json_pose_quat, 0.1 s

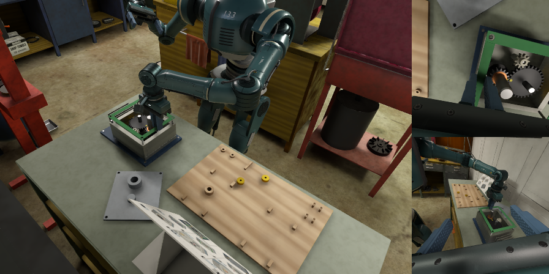R 307 -213 347, 26 93 -25, 90 -14 41, 110. L 489 100 133, -1 0 -100, 16 -99 0, 15. Base. Camera 869 782 800, -49 -54 -69, -76 65 3
{"right": {"position": [0.307, -0.213, 0.347], "rotation": [0.256, -0.512, -0.604, -0.554], "gripper": 0.110}, "left": {"position": [0.489, 0.100, 0.133], "rotation": [0.001, -0.997, -0.082, 0.003], "gripper": 0.015}, "base": [0.000, 0.000, 0.000]}

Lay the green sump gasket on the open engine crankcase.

{"left": {"position": [0.489, 0.100, 0.125], "gripper": 0.013}}
